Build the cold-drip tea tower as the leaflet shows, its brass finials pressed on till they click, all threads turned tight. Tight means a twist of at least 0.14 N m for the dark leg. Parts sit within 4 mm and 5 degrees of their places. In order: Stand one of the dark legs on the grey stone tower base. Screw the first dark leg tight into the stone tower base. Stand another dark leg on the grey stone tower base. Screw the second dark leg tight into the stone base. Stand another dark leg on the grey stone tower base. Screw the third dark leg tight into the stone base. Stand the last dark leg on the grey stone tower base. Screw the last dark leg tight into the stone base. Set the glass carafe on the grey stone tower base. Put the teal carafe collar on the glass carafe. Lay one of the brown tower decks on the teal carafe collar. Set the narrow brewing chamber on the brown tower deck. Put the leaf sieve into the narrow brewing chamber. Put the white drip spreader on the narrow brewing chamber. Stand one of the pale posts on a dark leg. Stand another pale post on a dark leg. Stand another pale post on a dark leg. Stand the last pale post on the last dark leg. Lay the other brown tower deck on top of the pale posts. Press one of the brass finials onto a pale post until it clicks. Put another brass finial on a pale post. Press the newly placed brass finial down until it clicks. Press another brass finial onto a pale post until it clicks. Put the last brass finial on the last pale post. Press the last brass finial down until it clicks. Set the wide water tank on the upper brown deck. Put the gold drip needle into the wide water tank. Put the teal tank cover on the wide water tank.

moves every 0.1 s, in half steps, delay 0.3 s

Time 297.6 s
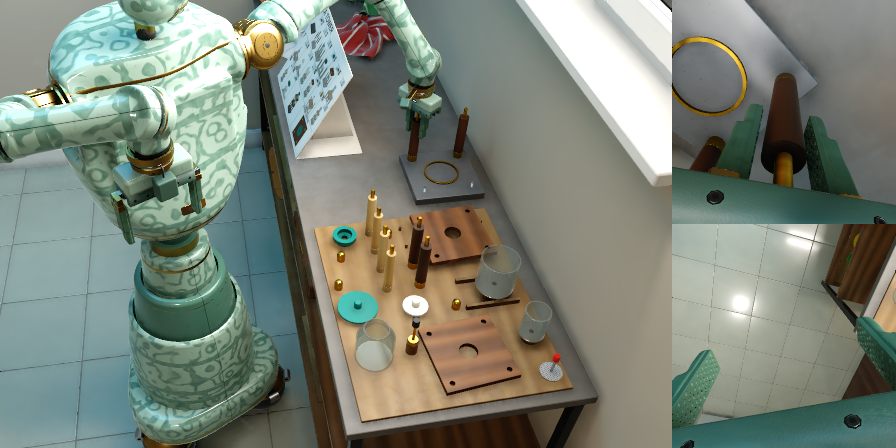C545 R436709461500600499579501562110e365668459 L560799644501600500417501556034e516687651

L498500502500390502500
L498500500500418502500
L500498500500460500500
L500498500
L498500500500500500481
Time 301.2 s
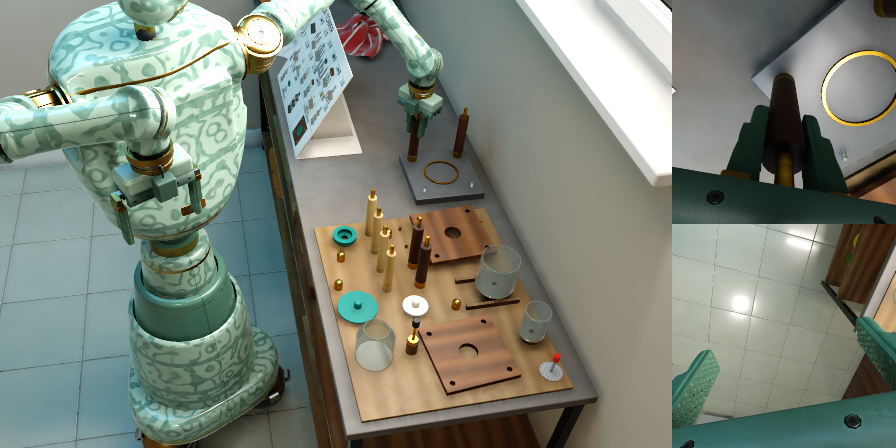C545 R436709461500600499579501562110e365668459 L560799644500600500560500420025e507698663

L502500502500610498500
L502500502500582498500
L502500502500540498500
hold
L502500502500500498500
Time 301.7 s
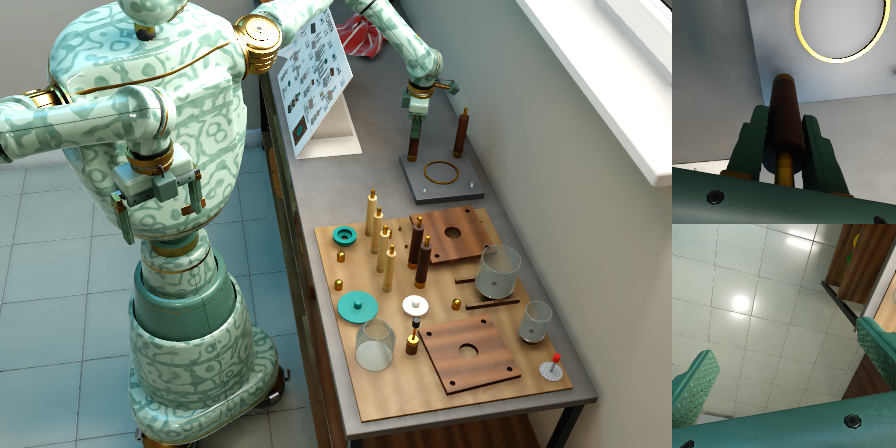C545 R436709461500600499579501562110e365668459 L560799644500600500467500406025e506701664

L502500502500500498510
L502500502500500498509
hold
hold
hold
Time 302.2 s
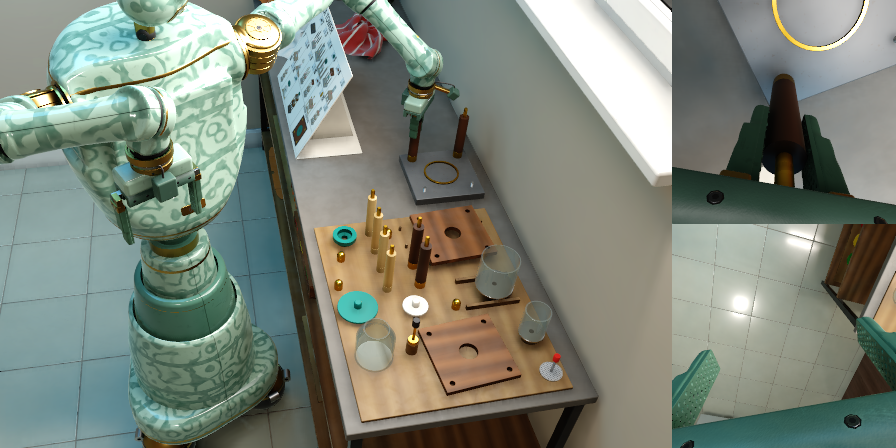C545 R436709461500600499579501562110e365668459 L560799644500600500458500409036e505701664

L500498498500472500500e496502503
L500500500500428500500
L500500500498398500500
L498500500498388500500
L498498500500390500500
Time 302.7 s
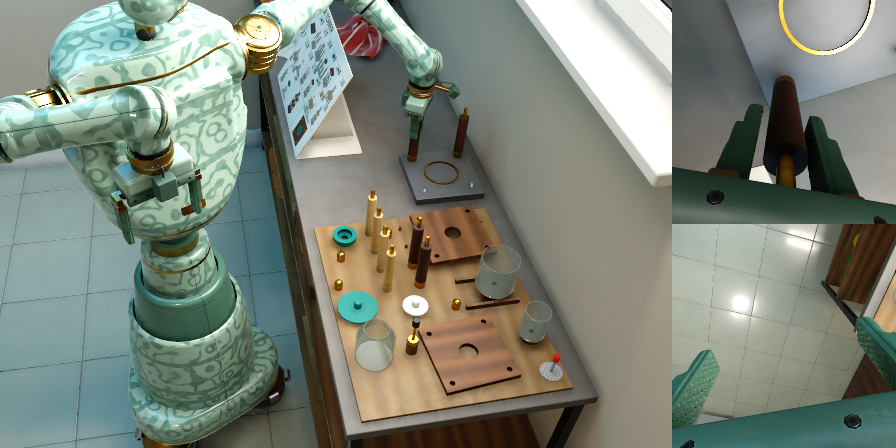C545 R436709461500600499579501562110e365668459 L560799644500600500479500402034e505701664

L500498500500390500500
L500500500498390500500e507490493
L500500500498388500500
L500498500498388500500
L498498500498388500500
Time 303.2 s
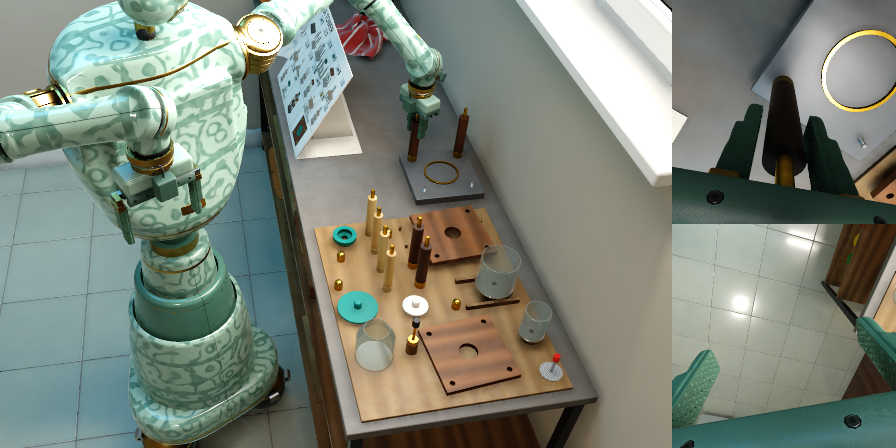C545 R436709461500600499579501562110e365668459 L560799644501600500571499430034e508698662

L500500498498390500500e507492493
L500500500498388502500
L500500500498388502500
L498500500500390500500
L498498500500390500500
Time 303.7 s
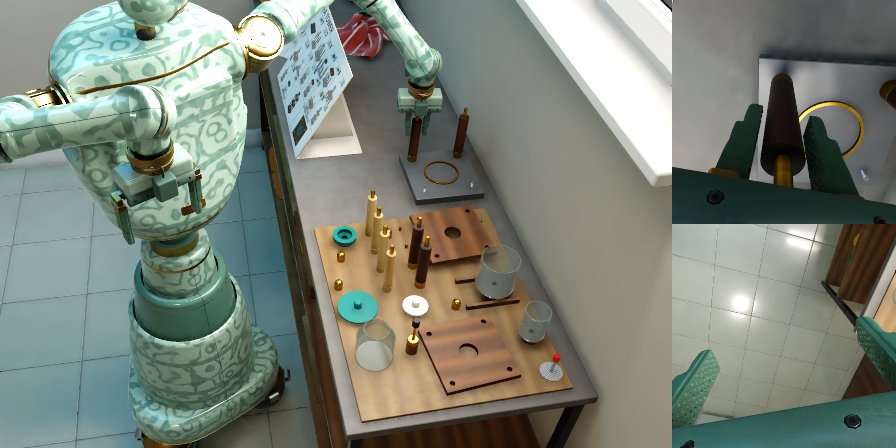C545 R436709461500600499579501562110e365668459 L561799644501600499597499523034e510695660

L500498500498390500500
L500498500498388500500
L500500500498388500500e507492491
L500500500498390500500
L500498500498388500500
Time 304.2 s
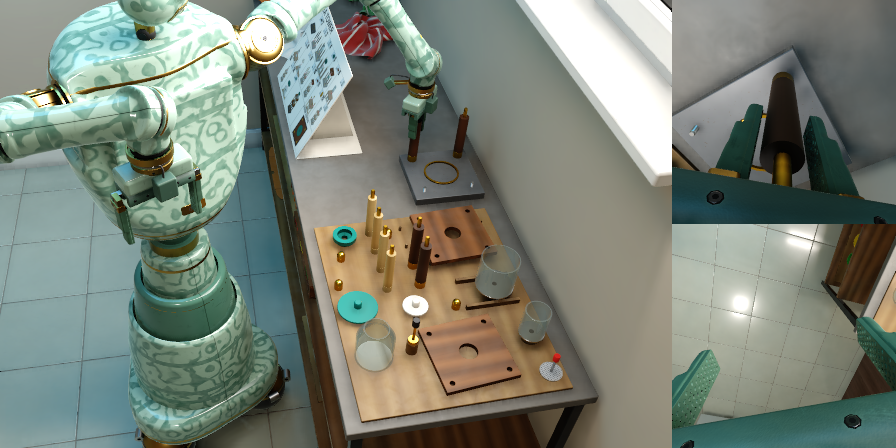C545 R436709461500600499579501562110e365668459 L560799644501600500534500594034e512691657

L498498500498388502500
L498500500498388500500
L500500500498390500500
L500498500498390500500
L500498500498390500500
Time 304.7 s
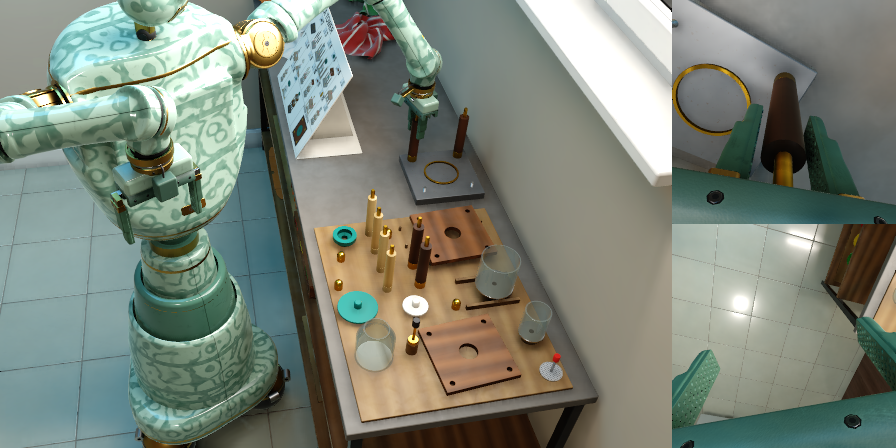C545 R436709461500600499579501562110e365668459 L560799644501600500439501579034e515688653

L498500500500390500500
L498500500498390502500
L500500500498388500500
L500498500500416500500
L500498500500460500500
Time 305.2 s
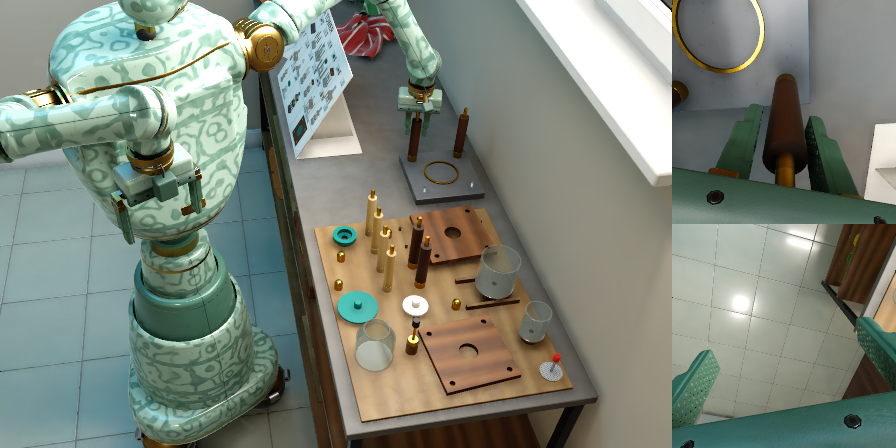C545 R436709461500600499579501562110e365668459 L560799644500600500400500491034e518685648

L500498500
L498500502500500500481
L498500500
hold
hold
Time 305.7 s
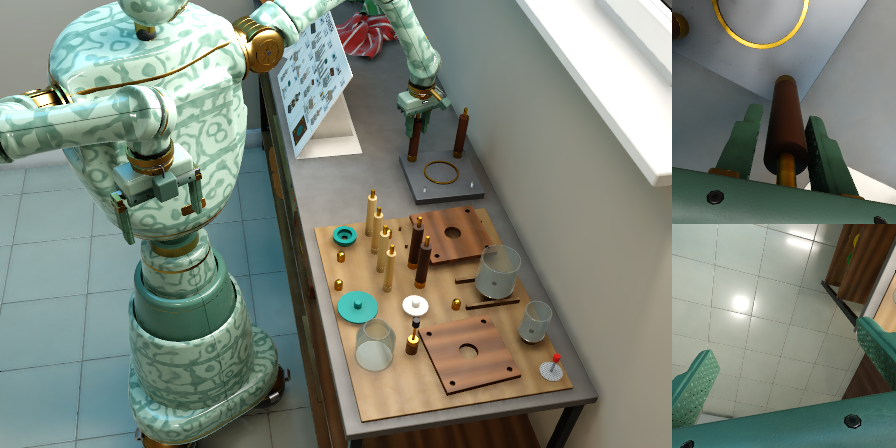C545 R436709461500600499579501562110e365668459 L560799644500600500411500455034e519684646

hold
L502500502500528498500
L502500502500570498500
L502500500502602498500
L502500500502612498500
L502500500502612498500
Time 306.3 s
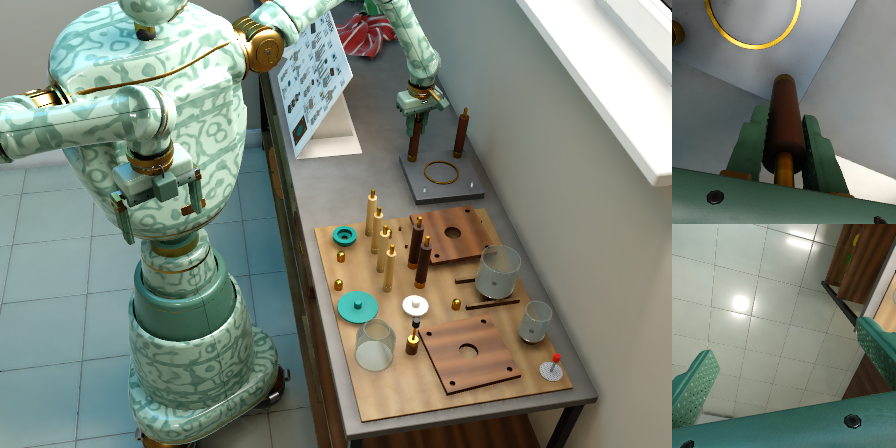C545 R436709461500600499579501562110e365668459 L560799644500600500403500476025e518685648

L502500500502610498500
L500500502502612498500
L500500502502612498500
L500500500502610498500
L500500500500612498500
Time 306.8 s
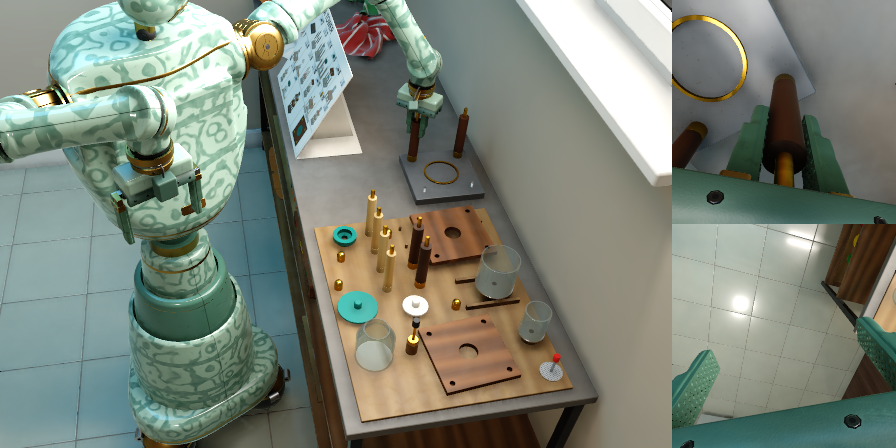C545 R436709461500600499579501562110e365668459 L560799644500600500427500569025e515688653

L500500500500612498500e486514518
L500500502500612498500
L500500502500612498500
L500500502502610498500
L500500502502612498500
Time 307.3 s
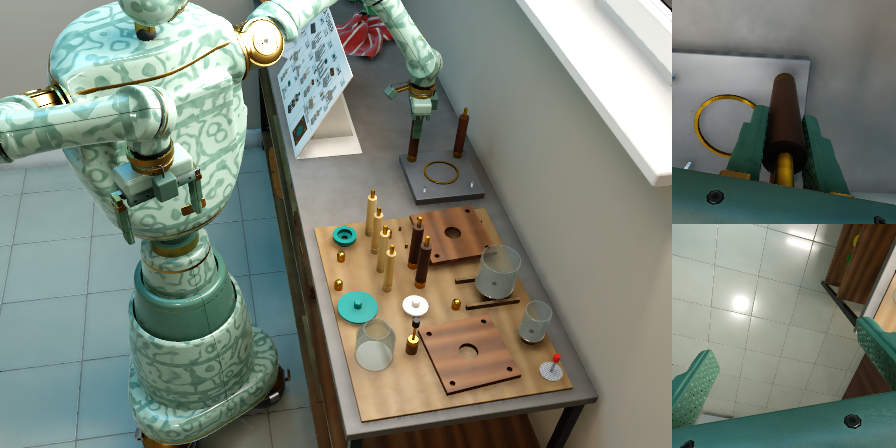C545 R436709461500600499579501562110e365668459 L560799644500600500519500598025e512691657

L500500502502610498500
L500500502502610498500
L500500502502610498500e488514514
L501500504502612498500
L503500504502612498500
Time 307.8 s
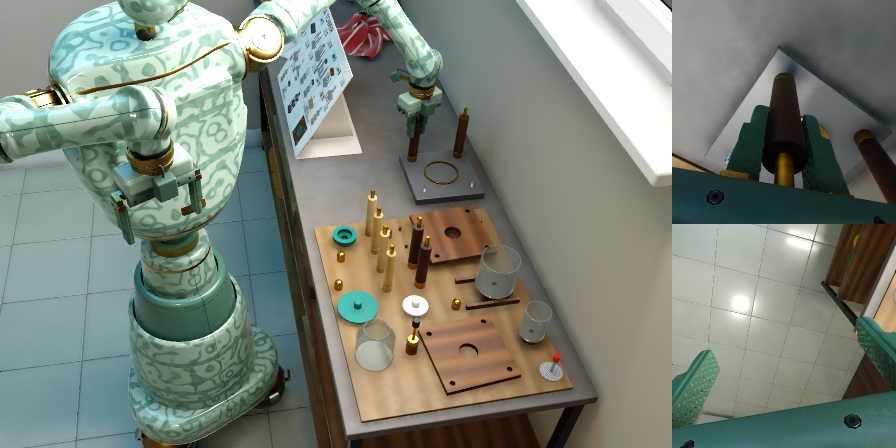C545 R436709461500600499579501562110e365668459 L560799644500600499593500538025e510694659

L503500504502612498500
L503500504501612496500
L503500504501612496500
L503500504501610496500e487516512
L502500502502610498500
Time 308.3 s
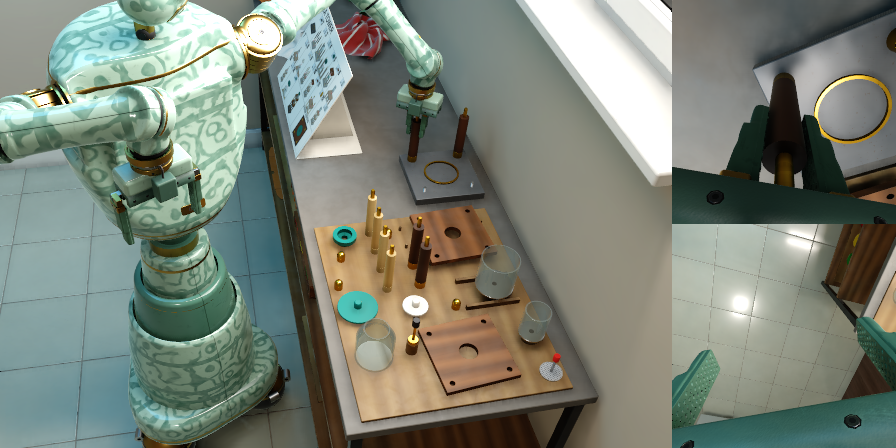C545 R436709461500600499579501562110e365668459 L560799644499600500581500442025e508697662

L502500502500612498500
L502500502500612498500
L502500502500612498500
L502500502500584498500
L502500502500540498500
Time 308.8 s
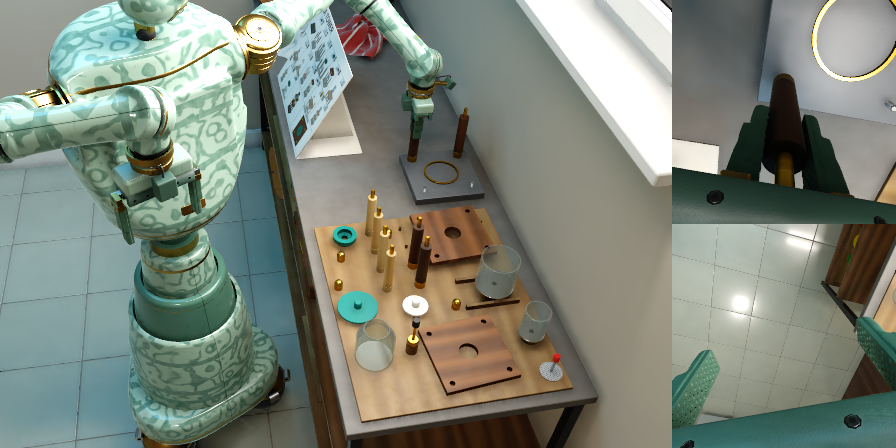C545 R436709461500600499579501562110e365668459 L560799644500600500495500400025e506701664

hold
hold
L502500502500498498510
L502500502500498498509
L502500500
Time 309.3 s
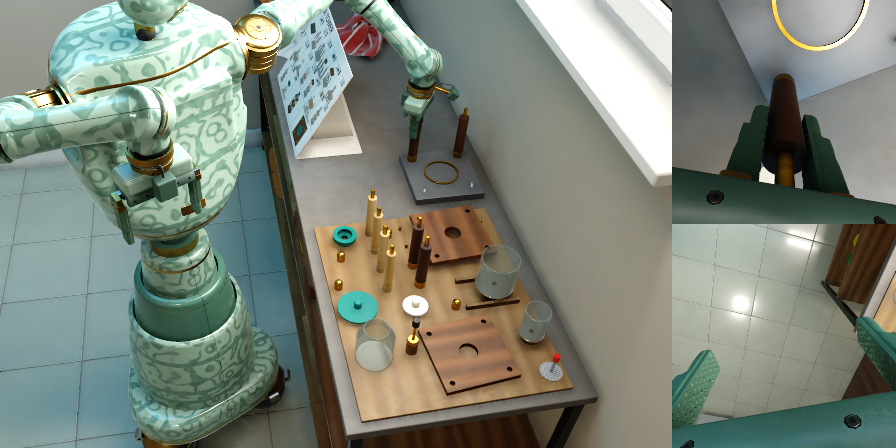C545 R436709461500600499579501562110e365668459 L560799644500600500458500409025e505702664

hold
L500498498500490500500
L500498500500452500500e500500500
L500500500500412500500
L498500500498392500500
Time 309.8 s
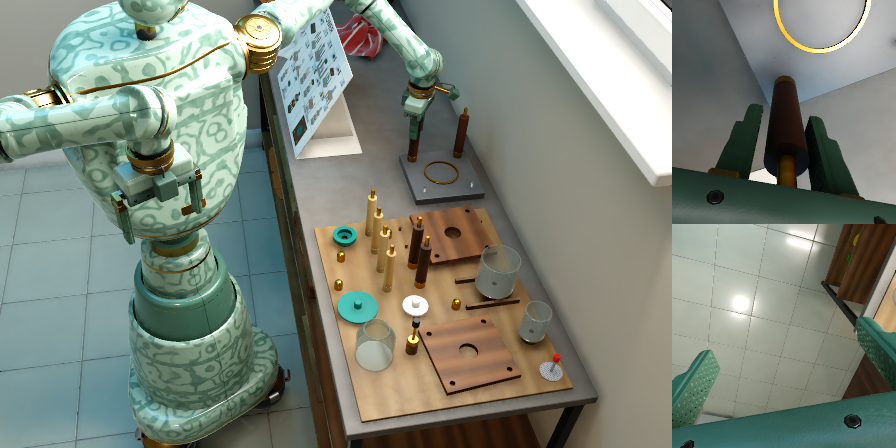C545 R436709461500600499579501562110e365668459 L560799644500600500460500408034e506702664

L498500500498388500500
L500498500498388500500
L500498500500388500500
L500500500500388500500e505494495
L500500500498388500500
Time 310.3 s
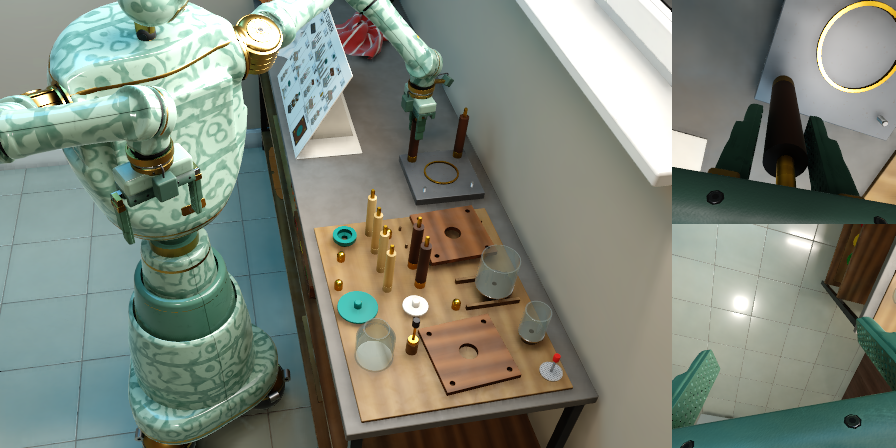C545 R436709461500600499579501562110e365668459 L560799644501600499548499412034e507699663

L500500500498388500500
L498498500498388502500
L498500498498390500500
L500500500500388500500
L500500500498388500500
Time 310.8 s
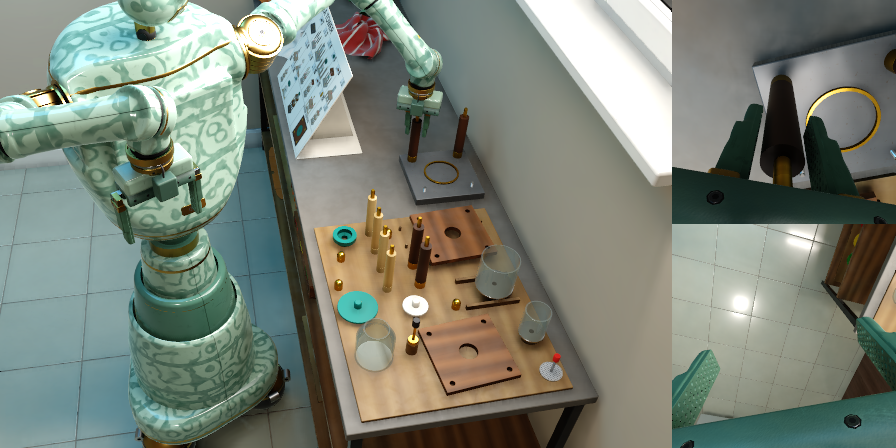C545 R436709461500600499579501562110e365668459 L560799644501600499600499493034e509696661

L500498500498388500500
L500498502498388500500
L498498500498388502500e505492493
L498500500498388502500
L500500500498388500500
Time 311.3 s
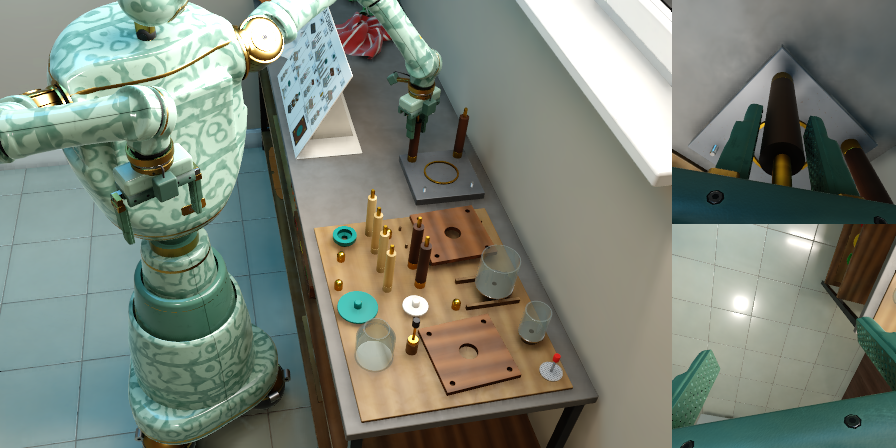C545 R436709461500600499579501562110e365668459 L561799644501600500559500581034e511692658

L500500500500390500500
L500498500498390500500
L498498500498388500500
L500498502498388500500
L500500500498390500500
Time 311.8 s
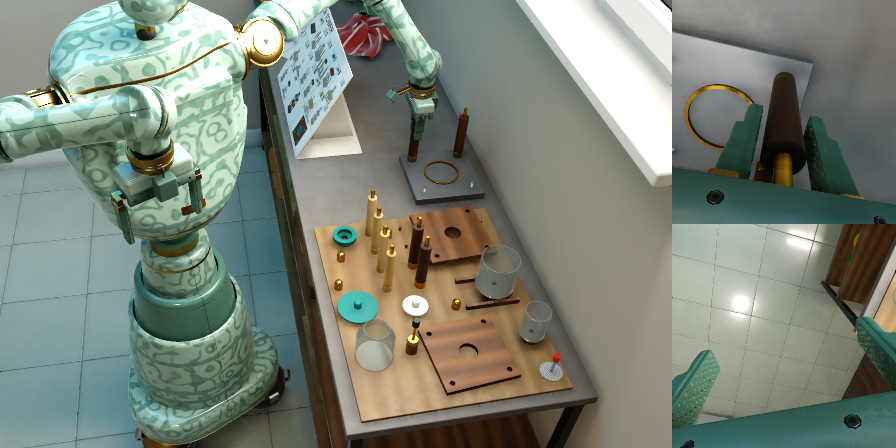C545 R436709461500600499579501562110e365668459 L560800644501600500463501593034e514690655

L500500500498388500500
L498498500498388500500
L498498500500400500500
L500500500500438500500
L500500500500476500500
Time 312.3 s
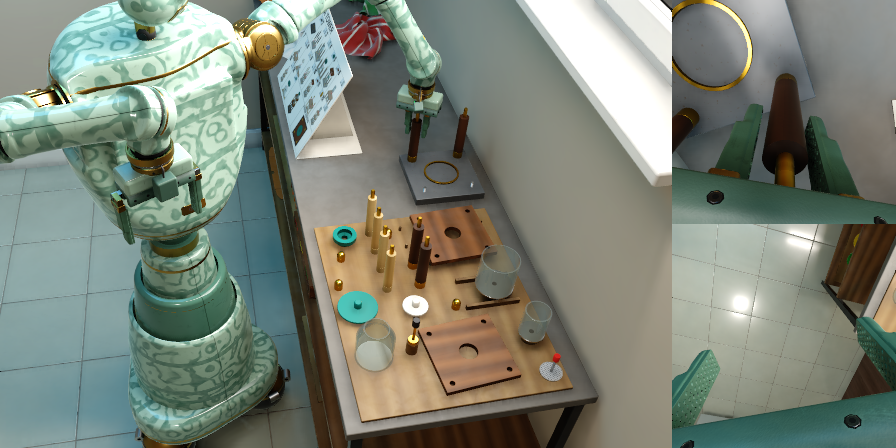C545 R436709461499600499579501562110e365668459 L560799644501600499402501519034e517687650

hold
L498498500500500500481
hold
hold
L502500500
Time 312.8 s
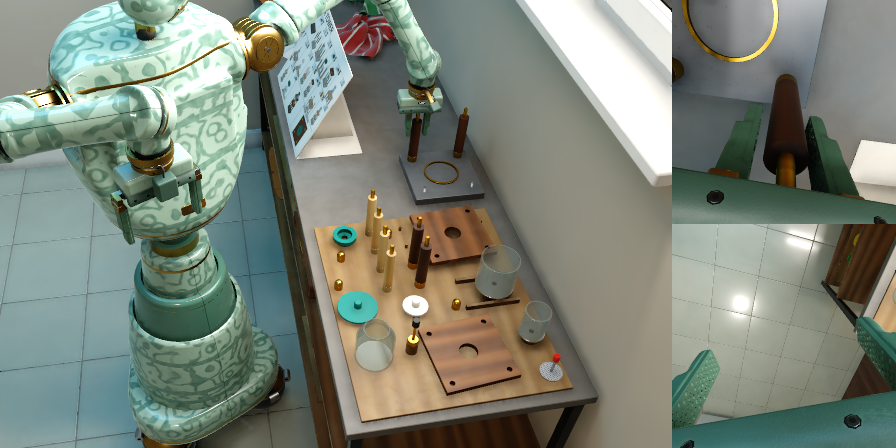C545 R436709461500600499579501562110e365668459 L560799644501600500400501491034e518686649

L502500500500512500500
L502500500500548498500
L502500500500586498500
L502500500500604498500
L500500500500608498500
